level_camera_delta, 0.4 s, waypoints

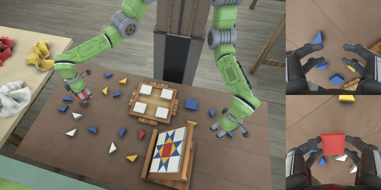R -351 847 550, -1 100 1, 73 1 -69, 52, tips 18 -34 146, 18 34 146, -18 34 146, -18 -34 147. L 326 851 344, 0 100 0, -89 0 -46, 39, tips 18 28 131, 18 -28 131, -18 -28 130, -18 28 131. Base. Camera 914, -4 84 54, 100 4 0

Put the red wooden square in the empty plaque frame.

R605505397499479499485t500509498i500486497m500486497r500515497 L500500500500500500501t500500500i500500500m500500500r500500500 B500500500
